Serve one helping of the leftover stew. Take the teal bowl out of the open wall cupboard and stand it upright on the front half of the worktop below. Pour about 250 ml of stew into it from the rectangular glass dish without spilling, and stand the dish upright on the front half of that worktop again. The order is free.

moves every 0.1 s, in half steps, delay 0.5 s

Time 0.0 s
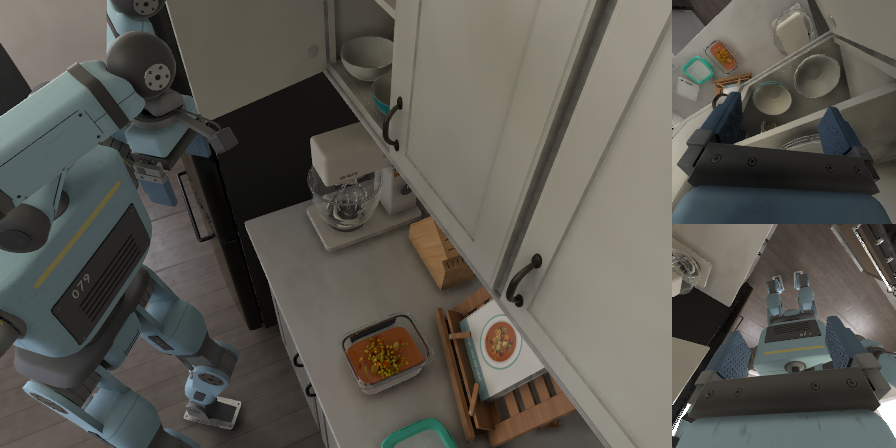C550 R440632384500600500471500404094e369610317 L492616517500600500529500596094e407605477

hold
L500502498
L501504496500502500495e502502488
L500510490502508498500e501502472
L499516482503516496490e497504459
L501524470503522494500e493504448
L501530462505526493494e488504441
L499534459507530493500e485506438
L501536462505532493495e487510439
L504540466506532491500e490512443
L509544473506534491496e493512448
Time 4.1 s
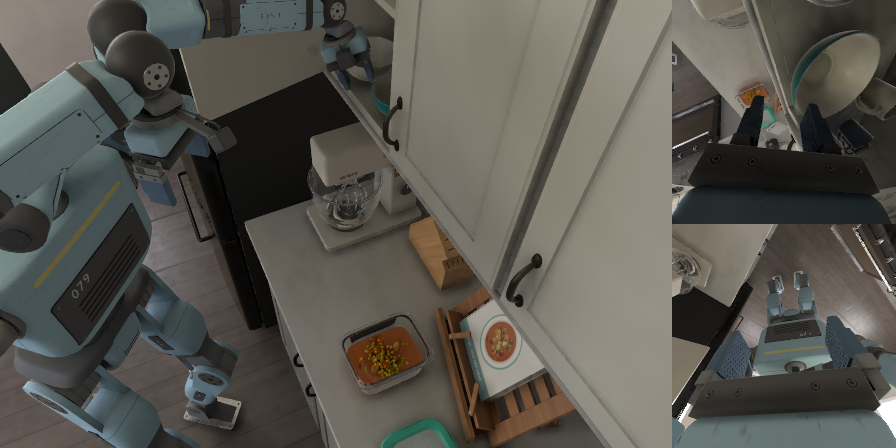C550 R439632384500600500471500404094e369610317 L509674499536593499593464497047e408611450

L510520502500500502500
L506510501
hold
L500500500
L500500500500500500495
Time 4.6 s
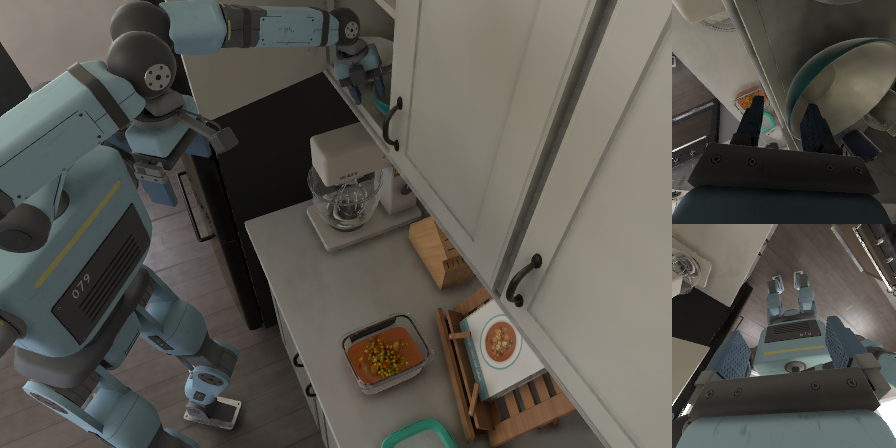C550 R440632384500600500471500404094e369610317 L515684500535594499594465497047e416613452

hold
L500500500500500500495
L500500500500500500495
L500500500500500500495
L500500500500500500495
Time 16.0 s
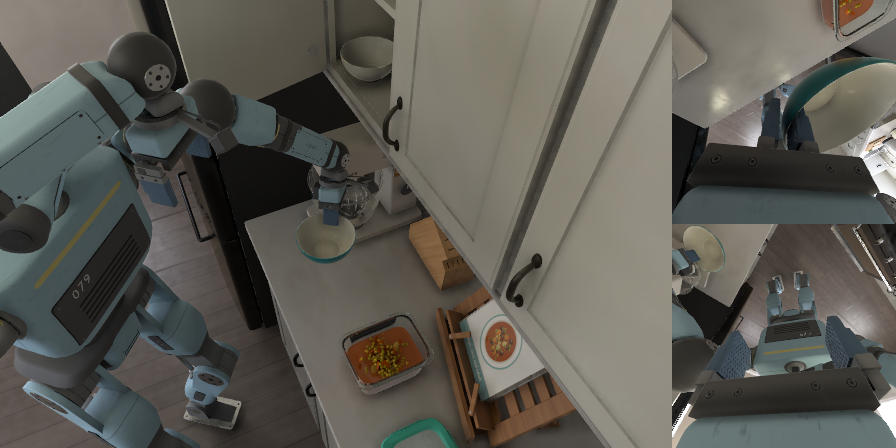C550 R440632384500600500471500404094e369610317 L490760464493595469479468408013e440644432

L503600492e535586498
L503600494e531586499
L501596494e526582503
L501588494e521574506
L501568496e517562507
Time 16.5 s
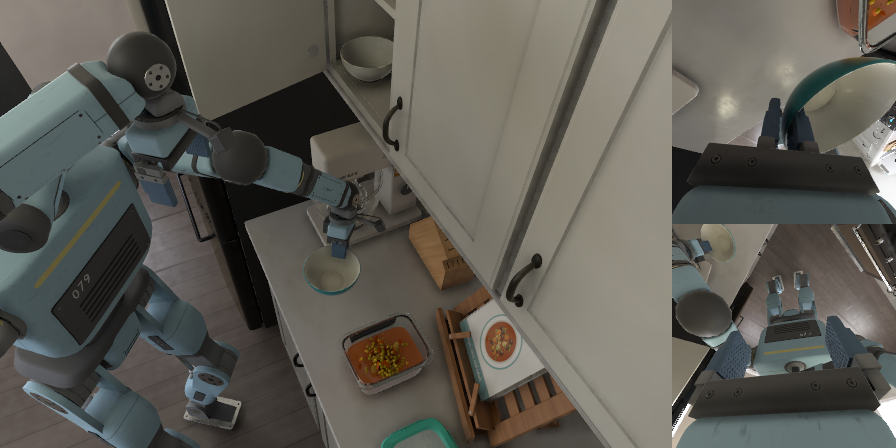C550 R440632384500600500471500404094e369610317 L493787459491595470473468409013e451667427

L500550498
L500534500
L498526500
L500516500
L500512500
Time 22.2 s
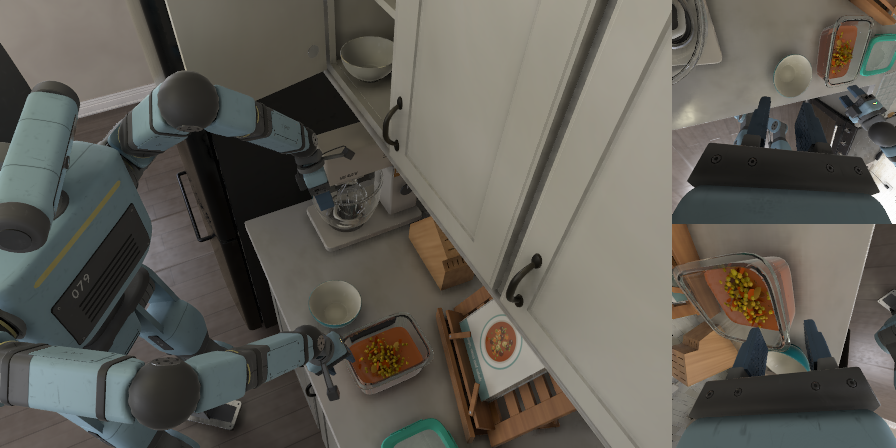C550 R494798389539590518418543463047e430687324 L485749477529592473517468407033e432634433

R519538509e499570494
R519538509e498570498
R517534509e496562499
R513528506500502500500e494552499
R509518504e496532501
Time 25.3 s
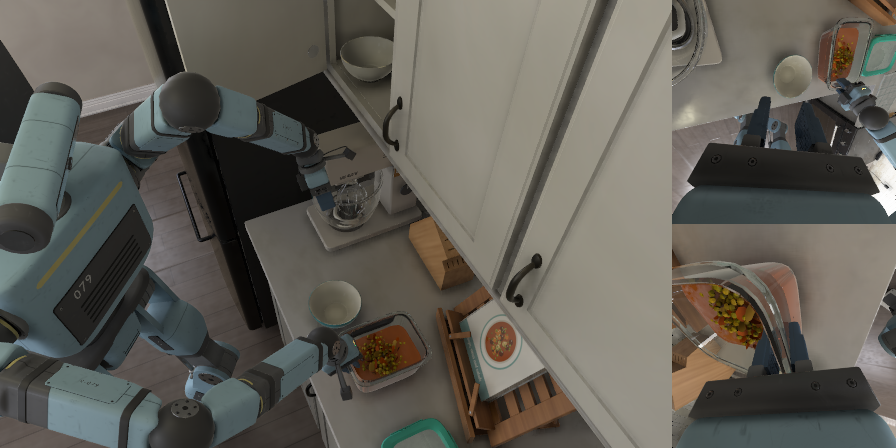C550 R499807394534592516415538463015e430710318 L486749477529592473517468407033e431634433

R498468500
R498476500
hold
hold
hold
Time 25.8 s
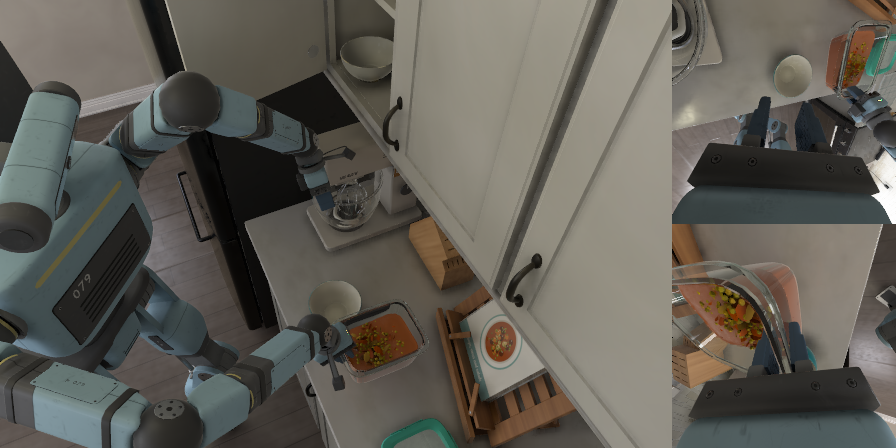C550 R496793393536592516416540463015e429700314 L486749477529592473517468407033e432634433

R500486500505500483500
R500486498508500481500
R500484498
hold
hold
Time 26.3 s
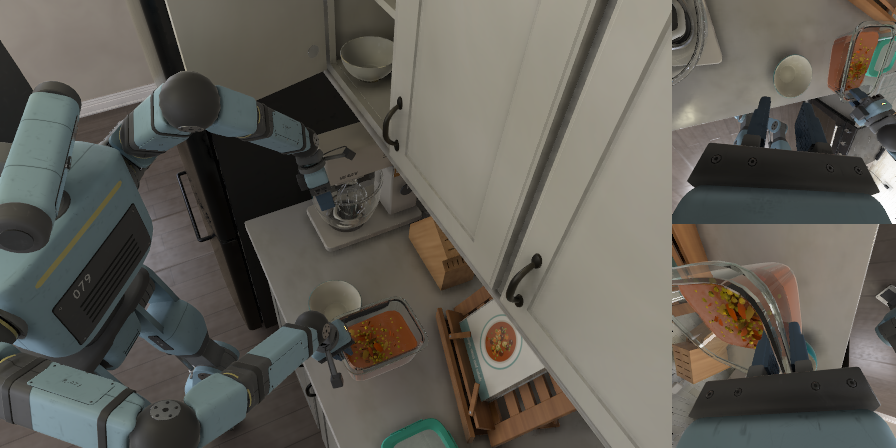C550 R496791393536592516416540463015e429699314 L486749477529592473517468407033e432634433

R502486500505500485500
hold
hold
R498484498504500487500
R500484498505502485500
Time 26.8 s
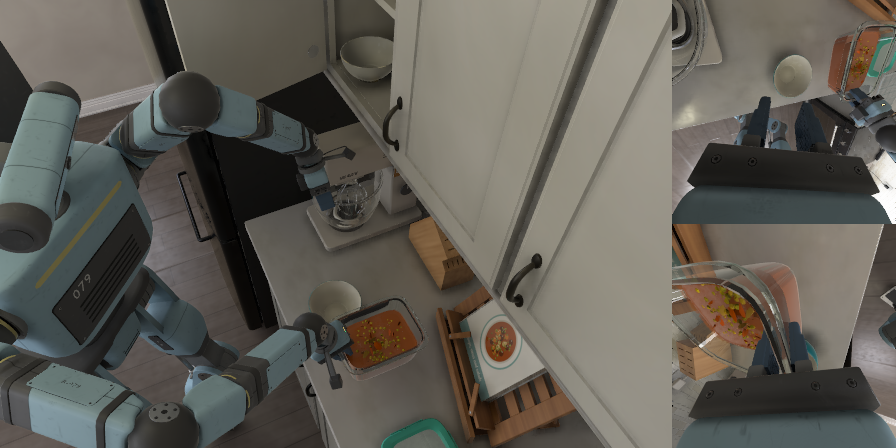C550 R496791393538591518417542464015e428699313 L486749477529592473517468407033e432634433

hold
R500486500
hold
hold
hold
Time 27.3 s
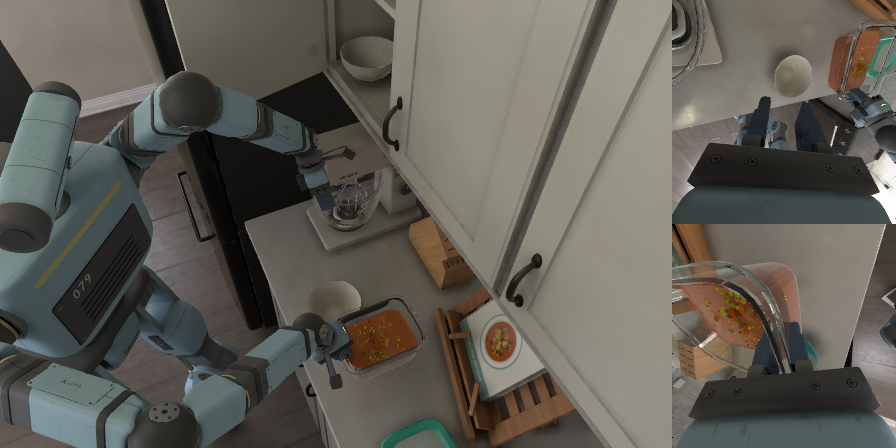C550 R496791393540590518418544464015e428699313 L486749477529592473517468407033e432634433

hold
hold
hold
hold
hold
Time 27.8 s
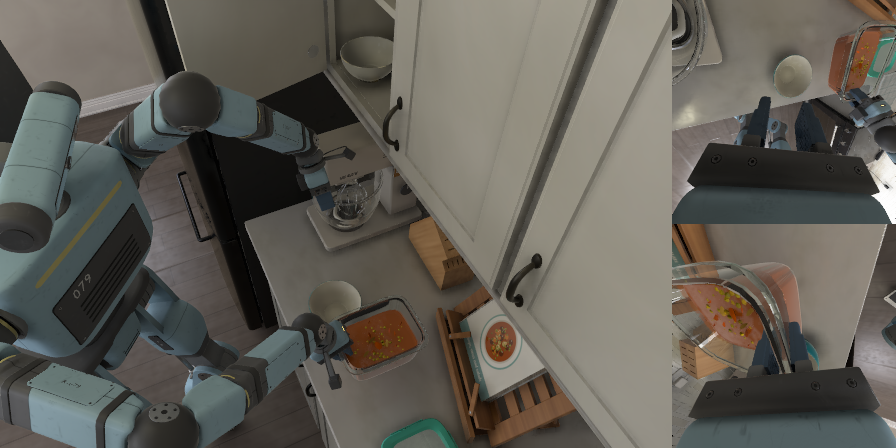C550 R496791393541590518418544464015e428699313 L486749477529592473517468407033e432634433

hold
hold
hold
hold
hold
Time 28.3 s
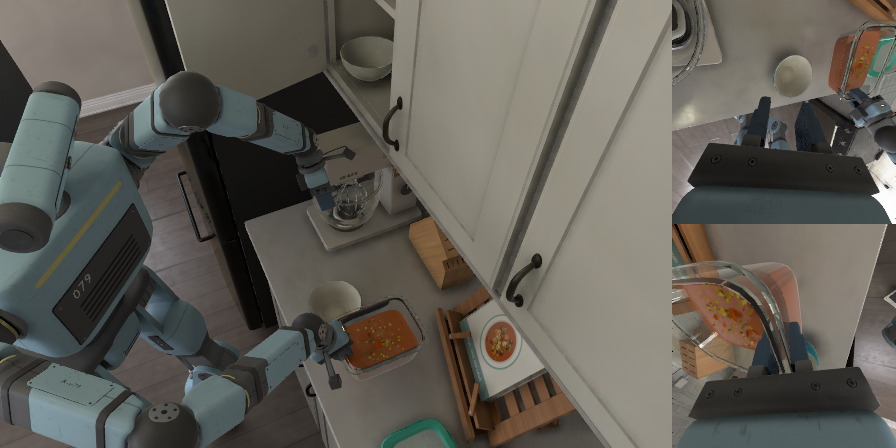C550 R496791393541590518418544464015e428699313 L486749477529592473517468407033e432634433

hold
hold
R498484500
R496484501504498487500
R491484502504496487500
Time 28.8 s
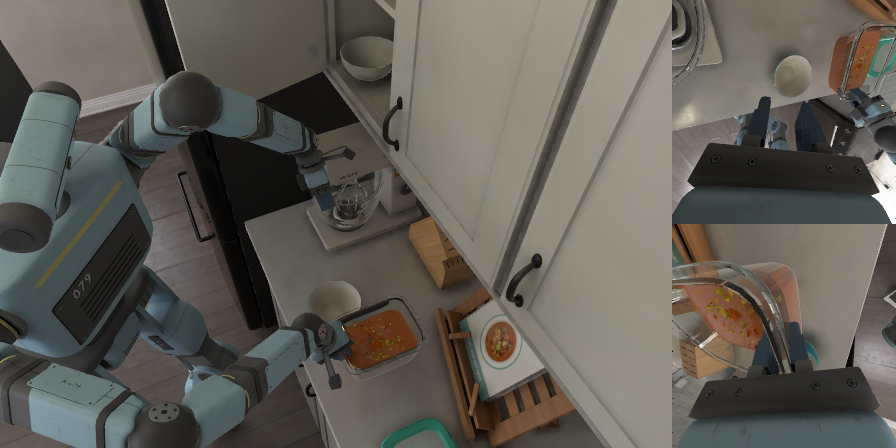C550 R496791393541590518418544464015e428699313 L486749477529592473517468407033e432634433

R485484503504496487500
R477482506502494488500
R470480509500490490500
R465480512502488488500
R461478511502488488500
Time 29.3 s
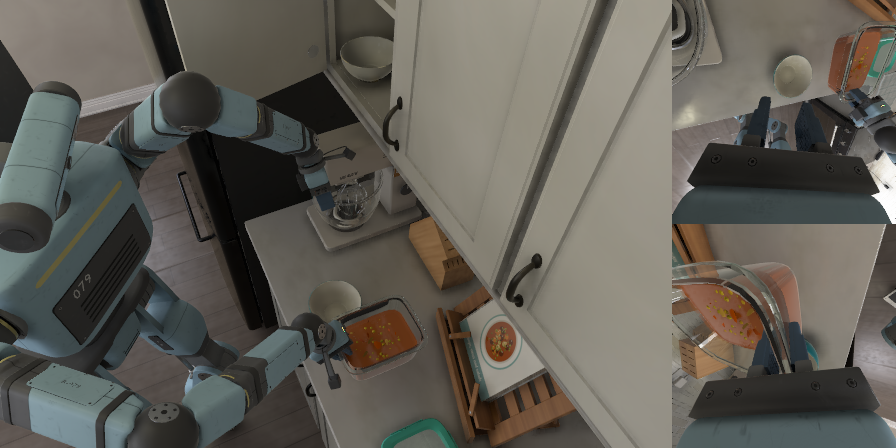C550 R495791394540590518418544463015e428699313 L486749477529592473517468407033e432634433

R459478511500488490500
R459480513500488490500
R459480515502488490500
R459480515502486490500
R459480515502488490500
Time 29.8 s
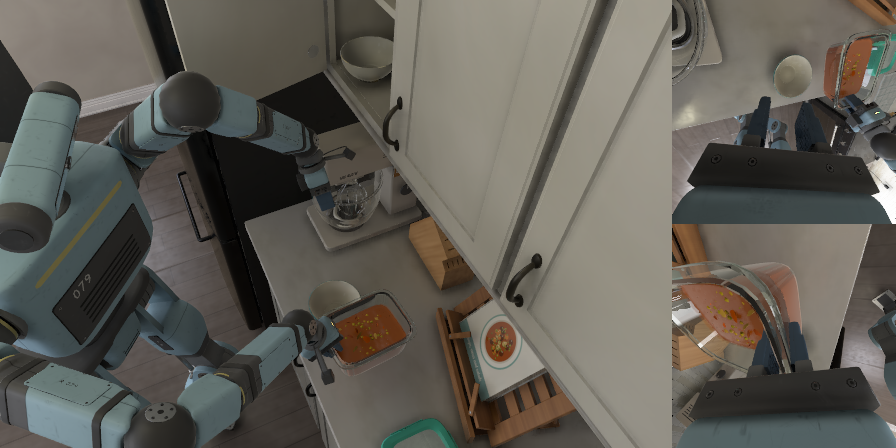C550 R487790396539590519422543455016e428696311 L486749477529592473517468407033e432634433

R459480513502488490500
R463478514501488492500
R467476512502490490500
R474474509499492492500
R480472509497494493500
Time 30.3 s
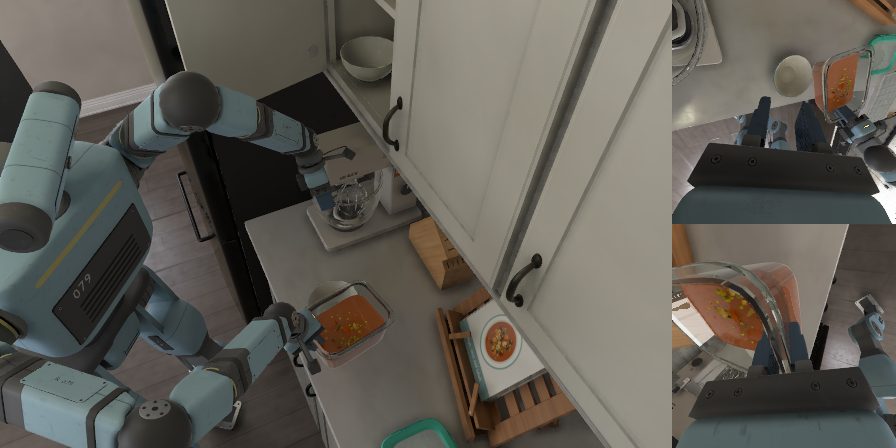C550 R475788400534592519428539442016e427692312 L486749477529592473517468407033e432634433

R489470506495496493500
R495468505496498491500e502476525
R499466504493500493500
R499466504493500493500
R501468504495500493500
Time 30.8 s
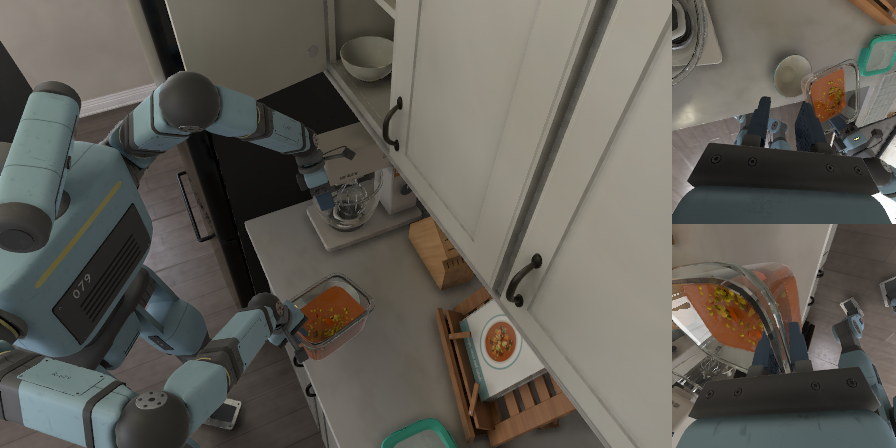C550 R467785402530594516433533434015e428687315 L486749477529592473517468407033e432634433

R501470504496502491500
R502472502498502491500
R501474504498500491500
R501476504499500492500
R499478506501500492500
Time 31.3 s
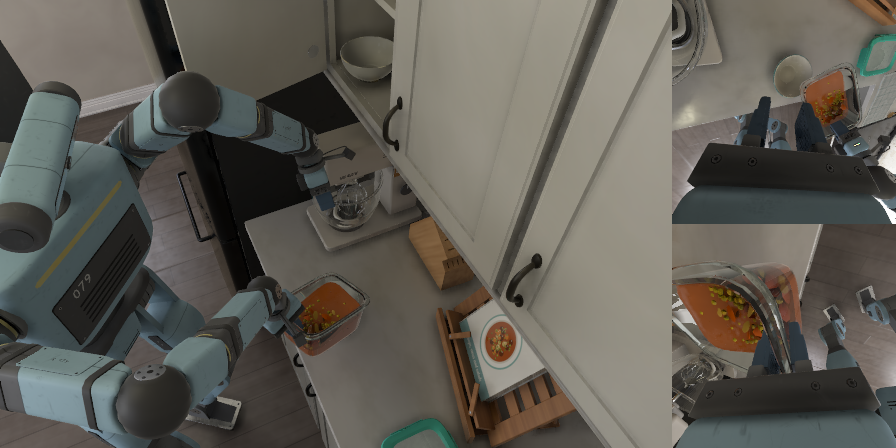C550 R465780404526596504433521429015e429681322 L486749477529592473517468407033e432634433

R501478504502500490500
R501478504500500490500
R501478504499500492500
R499480504501500492500
R499480504502500490500
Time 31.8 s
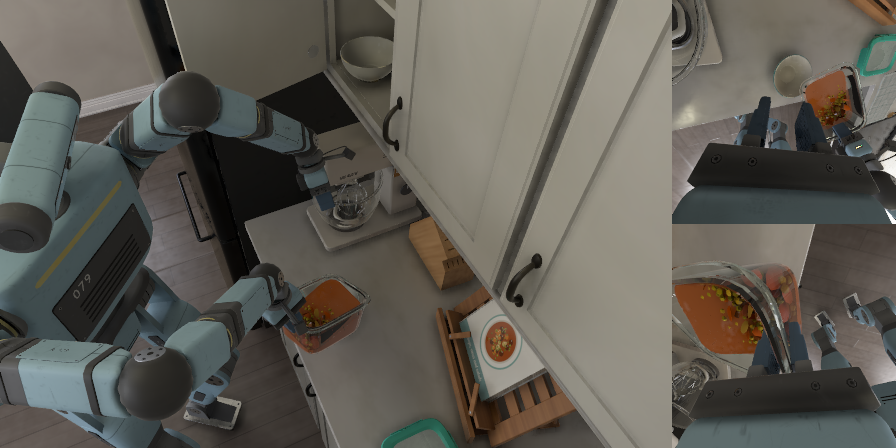C550 R466777404524597494432512428015e429678326 L486749477529592473517468407033e432634433

R501478504500500490500
R501478504499500492500
R501480506501500492500
R499480506502500490500
R499480506500500490500
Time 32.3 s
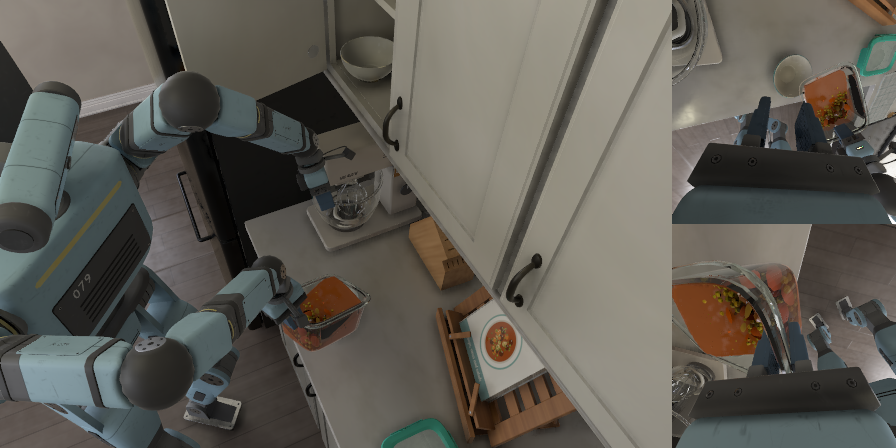C550 R466775405523597489432507427015e429677329 L486749477529592473517468407033e432634433

R499478506499500492500e501494518
R499480504501500494500e500494512
R501480504501500492500e499492514
R501480504502500490500e499490516
R499480504502500490500e499490514
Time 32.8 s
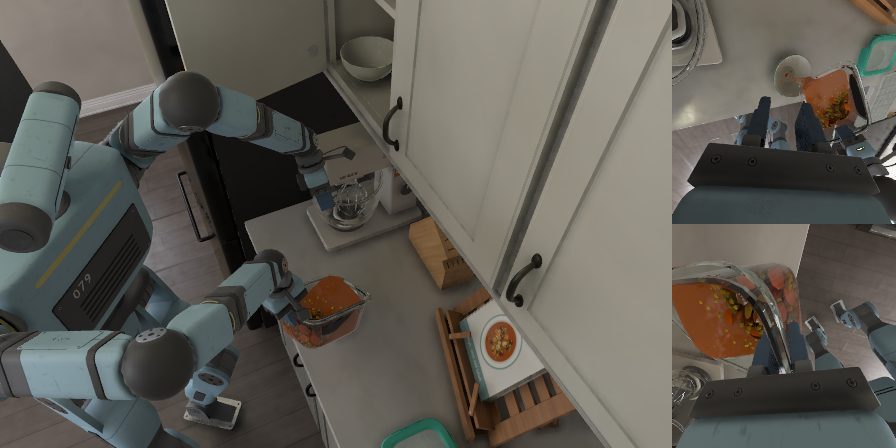C550 R466773406522596483432503427015e429675333 L486749477529592473517468407033e432634433

R499480504502500490500e500492512
R499482504e500494512
R500484502504500491500e500494512
R500484502e499492508
Re499494506
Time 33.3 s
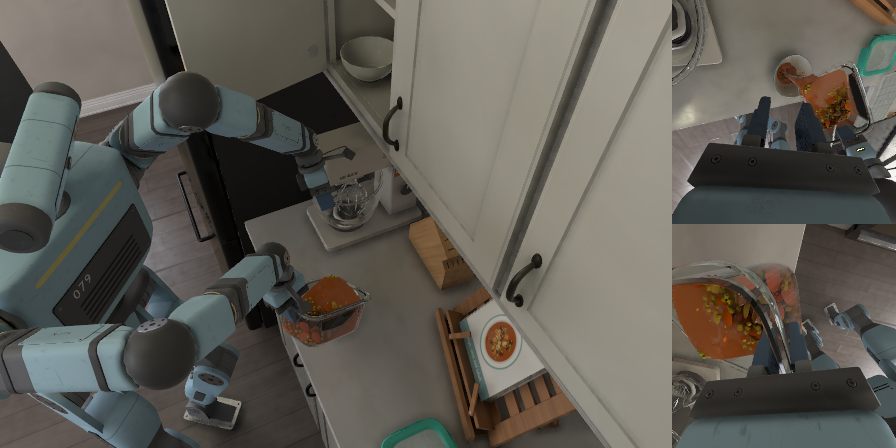C550 R467771407520596479432498427015e429674336 L486749477529592473517468407033e431634433

R498486502506500491500e499494504
Re499496504
Re499496504
Re499496504
Re499496504
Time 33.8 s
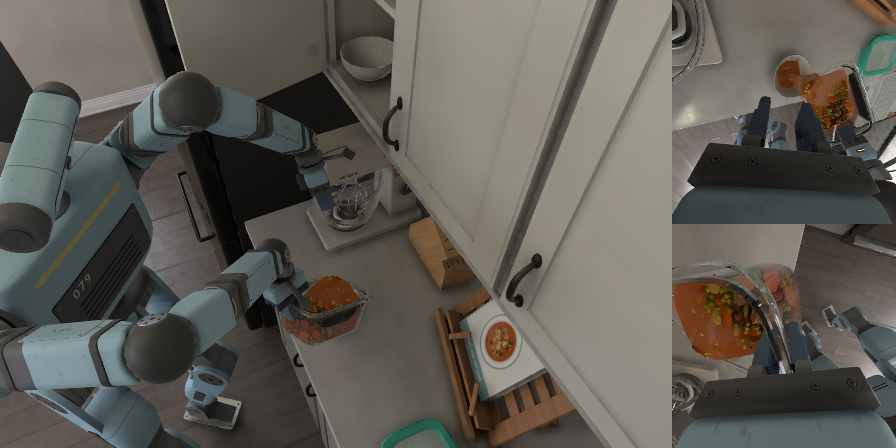C550 R467770407520595476432496427015e429674337 L486749477529592473517468407033e431634433

Re499496504
Re499496504
Re499496504
Re499496504
Re499496504
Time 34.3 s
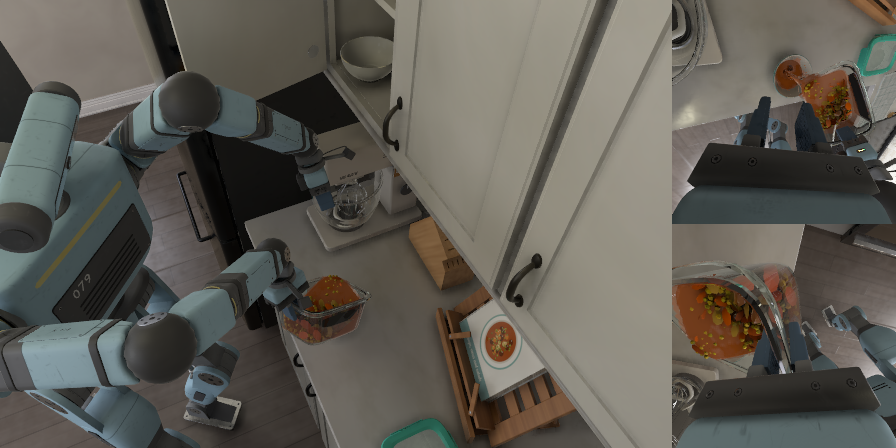C550 R467770407519595476432496427015e429674337 L486749477529592473517468407033e432634433

Re499496504
Re499496504
Re499496504
Re499496504
R500486502e499494504
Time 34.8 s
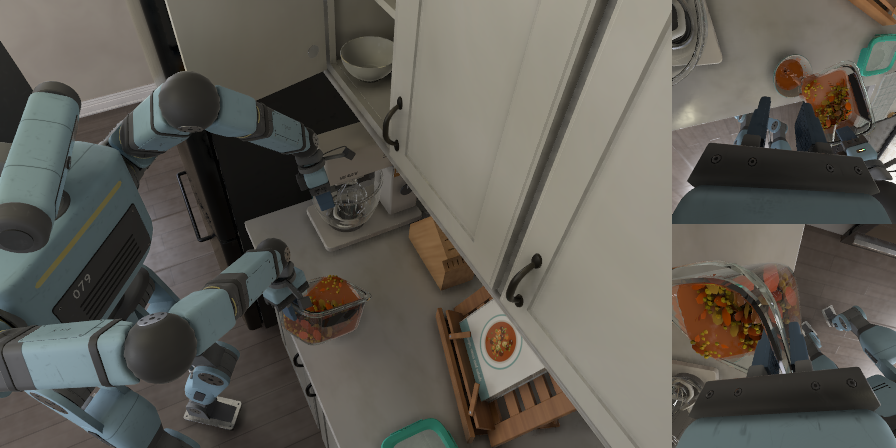C550 R467770407519595476432496427015e429674337 L486749477529592473517468407033e432634433

Re499496508
R499484504503500492500e500496510
R499482504501500492500e499494514
R499480506501500492500e499492514
R499482504501500492500e500492512
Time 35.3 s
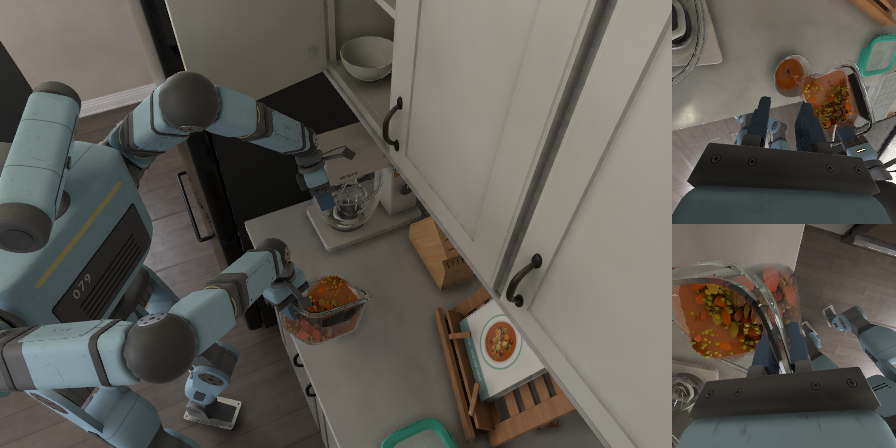C550 R467770407519595476432496427015e429674337 L486749477529592473517468407033e432634433

R500484502e500494510
Re499496506
Re499496506
Re499496506
R498488502e499496506
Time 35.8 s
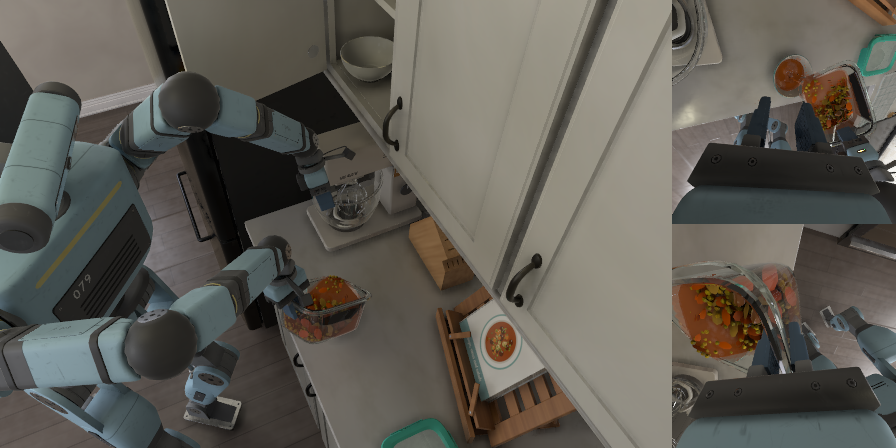C550 R467768408518595473432493427015e429673339 L486749477529592473517468407033e432634433

Re499496506
Re499496506
Re499496506
Re499496506
R498490502506500491500e499496504
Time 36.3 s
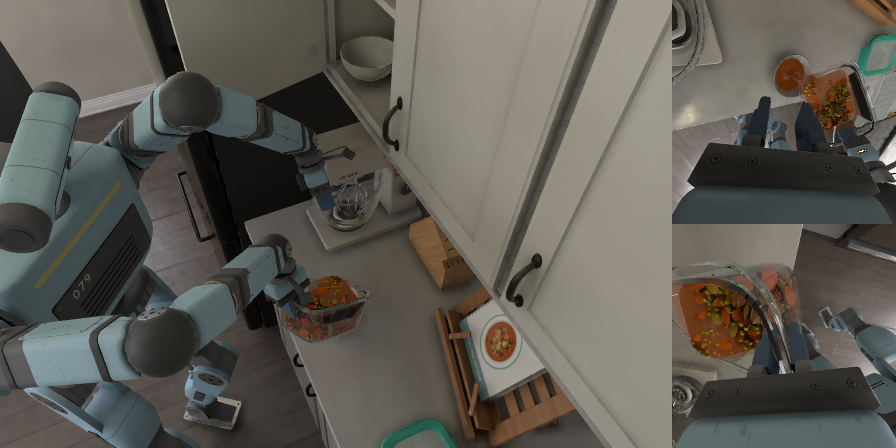C550 R467768408518595473432493427015e429673339 L486749477529592473517468407033e432634433

R498492500508500489500e500498500
R496496497514500488500e500500488
R497502495518500489500e500504478
R495508493521498487500e499508473
R496512491523500486500e498510467
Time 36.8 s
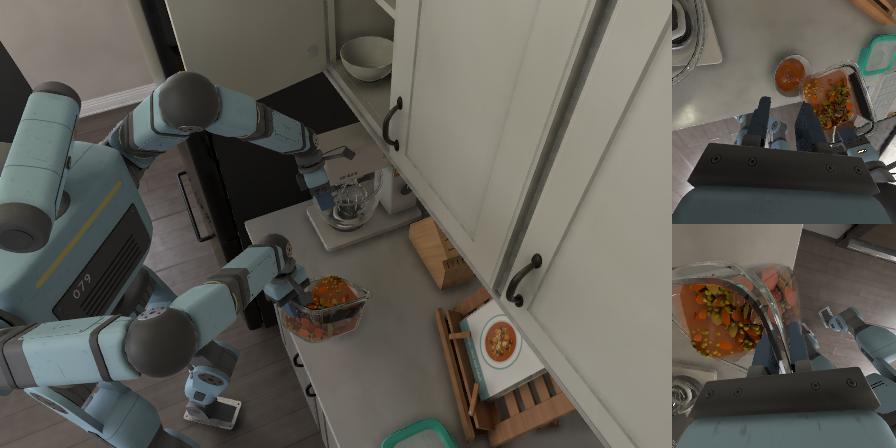C550 R467768408518595473432493427015e429673339 L486749477529592473517468407033e431634433

R495512493525500486500e498512465
R495514493526500489500e498516465
R495516493526500489500e497518463
R497514493525500488500e496516467
R499512496525500486500e496520467
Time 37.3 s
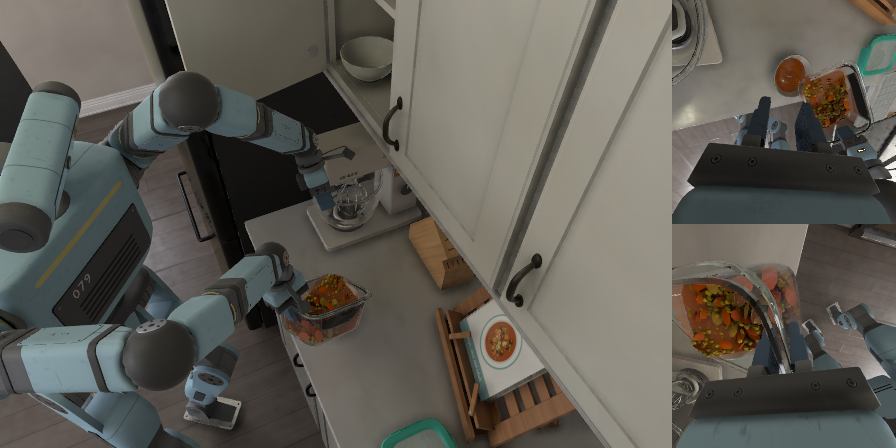C550 R467772407522596484432504426015e429676332 L486749477529592473517468407033e431634433

R498510498525500486500e496520469
R498512498525500486500
R498512498525498488500
R503512494525500488500
R510510492523502488500
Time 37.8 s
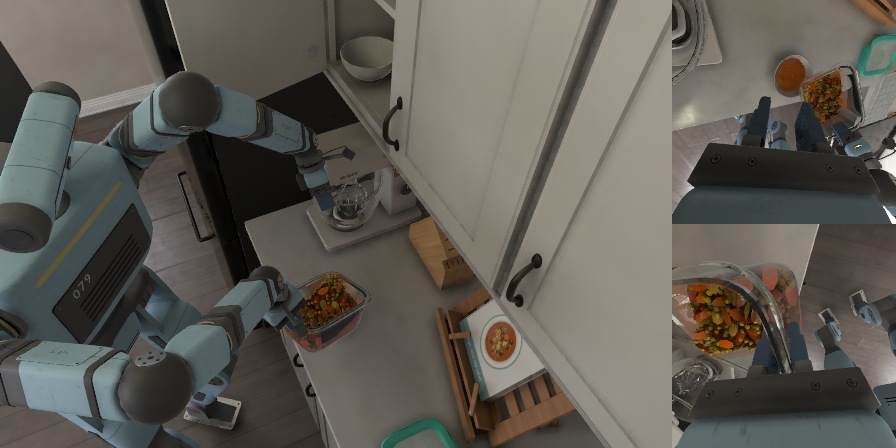C550 R466780405527596505433523429015e429681322 L486749477529592473517468407033e432634433

R519506485519502487500
R530500479514502488500
R542496469512504490500
R549494464512506490500
R552494463512506490500
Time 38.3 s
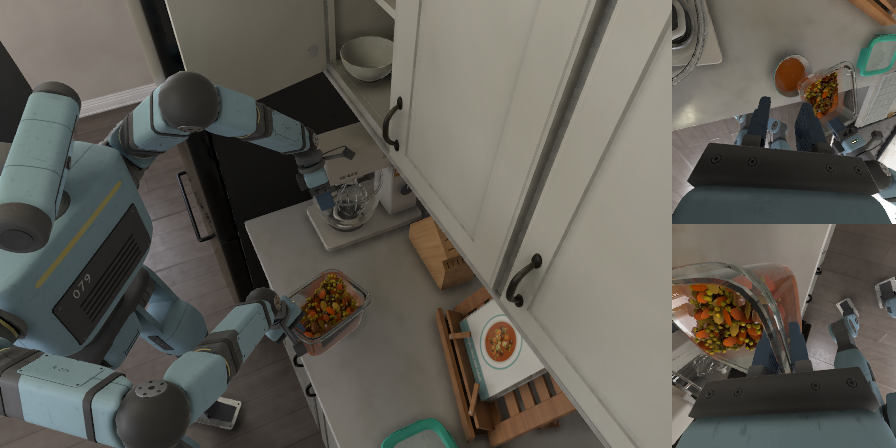C550 R467786404531593520434536434015e428689314 L486749477529592473517468407033e432634433

R552494461510504490500
R554492463510504490500
R554492463510506488500
R552492463510506488500
R547496464510504490500
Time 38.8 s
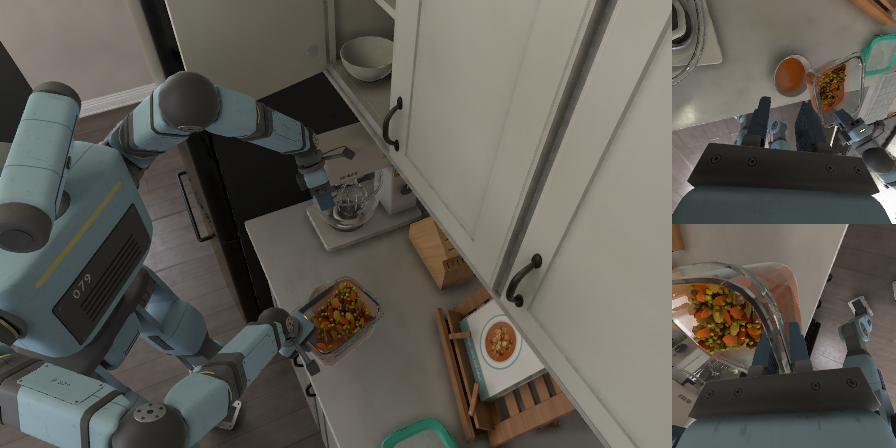C550 R477789396533591526433542438015e426693308 L486749477529592473517468407033e432634433

R540502471510504490500
R532510479
R519518487
R509524496
R502530498
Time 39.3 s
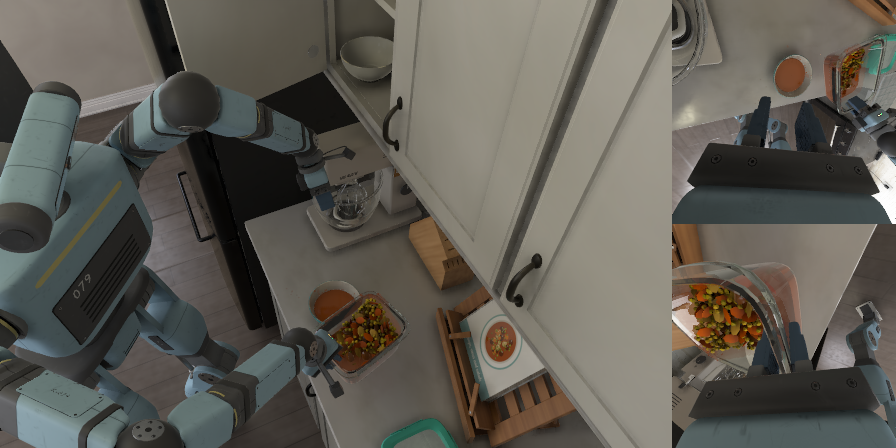C550 R492792385535590527431544443015e425697304 L486749477529592473517468407033e431634433

R500532500
R500530500
R500524500
R500518500
R500514500
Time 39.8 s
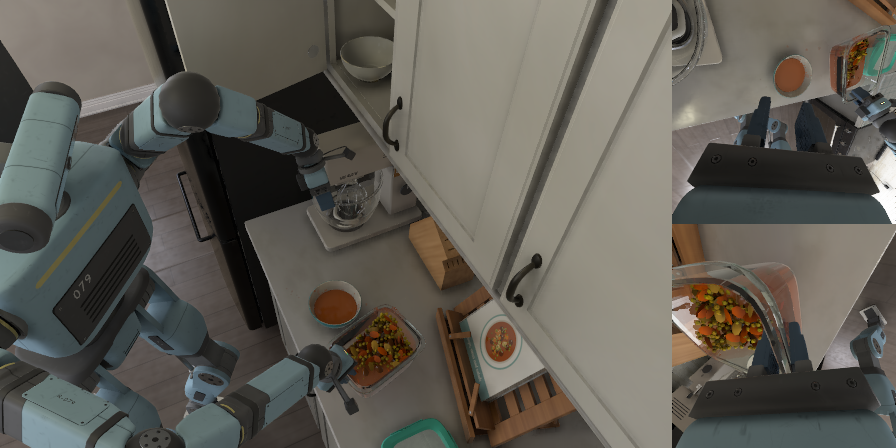C550 R497799382536589527430545444015e425705305 L486749477529592473517468407033e431634433

R500510500
R500506498
R500502498
R500500500506500491500
R500498500505500493500
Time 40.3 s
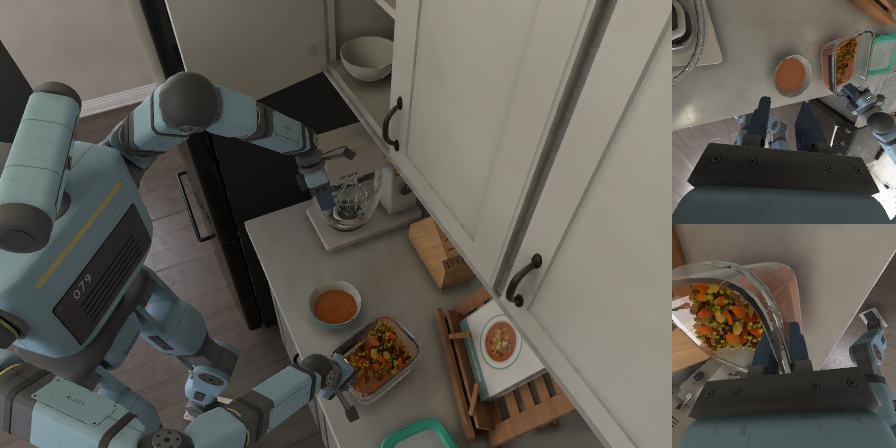C550 R497810382536589527430545444015e426712307 L486749477529592473517468407033e431634433

R500500500
hold
R500500500503500492500
hold
hold
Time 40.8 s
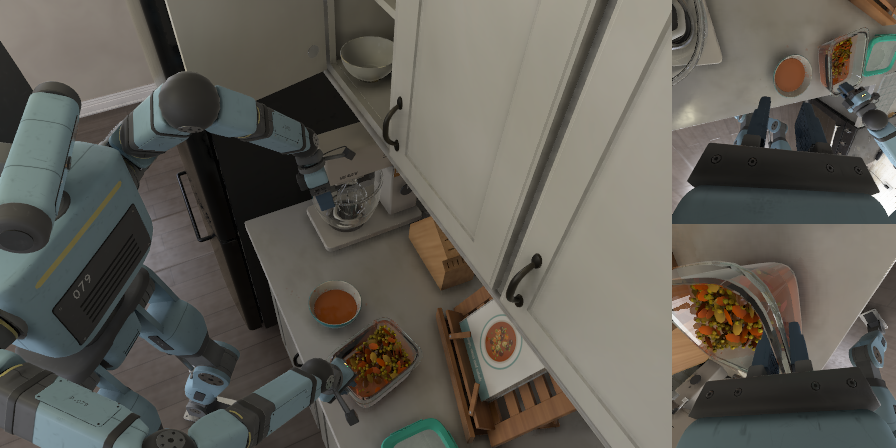C550 R497813382535589528430545444015e426715308 L485749477529592473517468407033e432634433

hold
R502508502497500504522
hold
R500508500
hold
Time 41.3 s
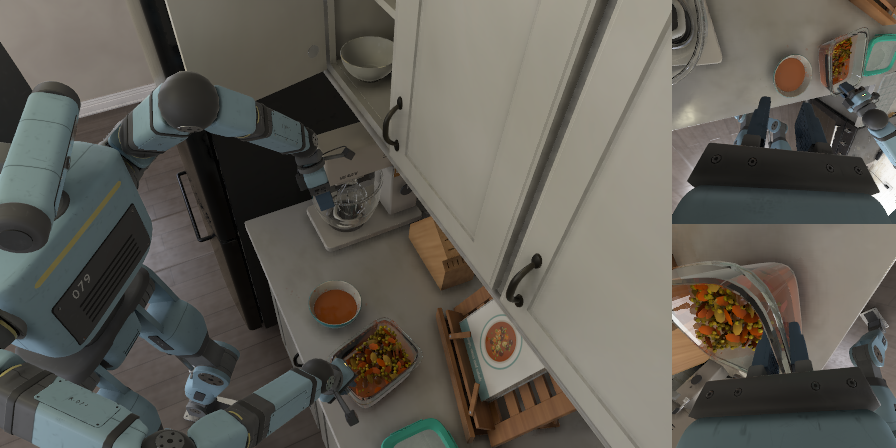C550 R497814382535589528430545444015e426715308 L485749477529592473517468407033e432634433

hold
hold
hold
R498498500
R498494498
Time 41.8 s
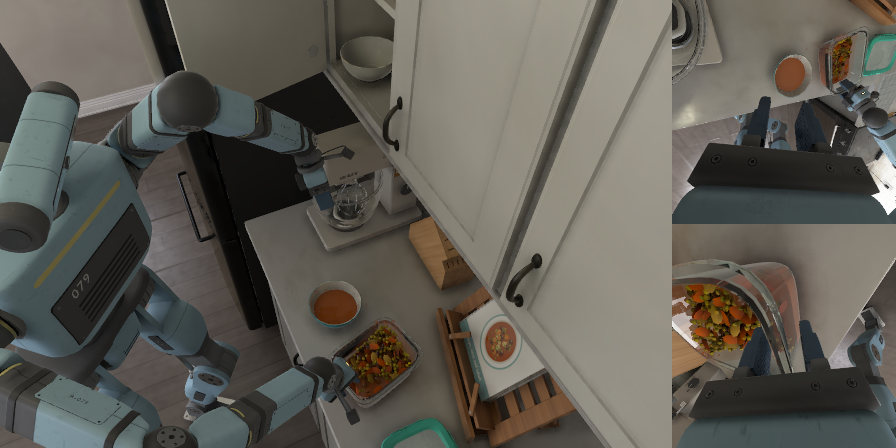C550 R497815382534590527429543444037e426716309 L485749477529592473517468407033e432634433

R495482495
R489470492e497468485
R484456487
R479446484
R477442482
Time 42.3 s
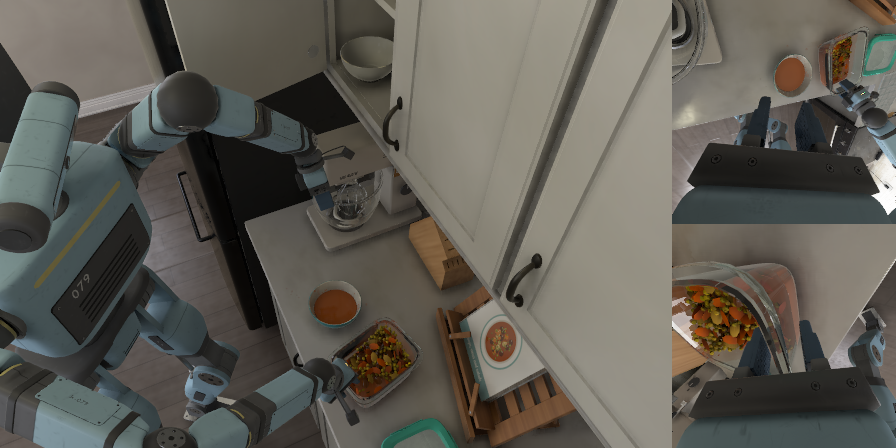C550 R497814382534590527429543444037e426715309 L485749477529592473517468407033e432634433

R479442482
R482448485
R486460489
R489474494
R495486495
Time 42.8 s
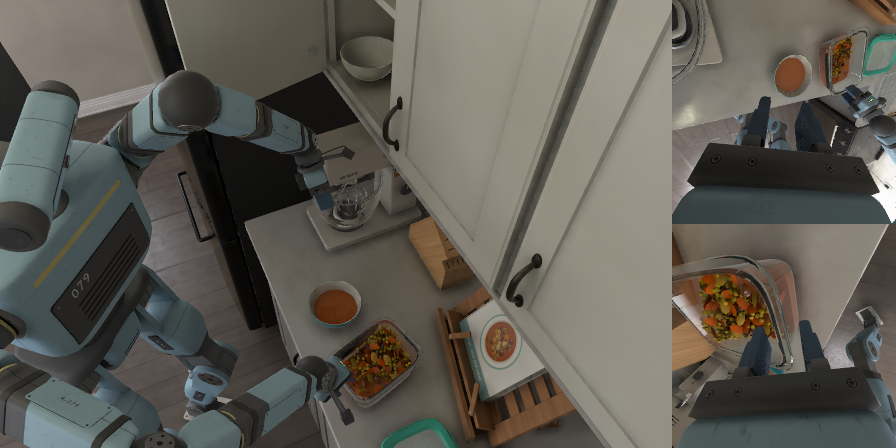C550 R492802378534590527429543444037e424704301 L485749477529592473517468407033e432634433

hold
R500498500
hold
hold
hold
